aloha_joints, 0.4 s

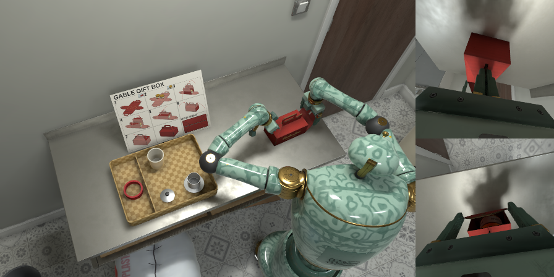R joints 108 -16 -86 46 129 -117 -21, 562 107 71, 1 -3 -100, -84 -54 1, 100. L joints 94 85 -71 128 125 -75 5, 455 274 102, 31 -49 -82, 84 54 0, 3. Torso joints 207. Base. Camera -518 517 1561, 51 4 -86, 11 -99 2
[1.641, 1.486, -1.239, 2.241, 2.175, -1.300, 0.088, 0.03, 1.892, -0.277, -1.507, 0.806, 2.257, -2.051, -0.364, 0.91, 0.207, 0.000, 0.000, 0.000]

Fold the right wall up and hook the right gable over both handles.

[1.639, 1.484, -1.241, 2.239, 2.178, -1.302, 0.078, 0.00, 1.899, -0.293, -1.499, 0.795, 2.263, -2.053, -0.358, 1.00, 0.207, 0.000, 0.000, 0.000]
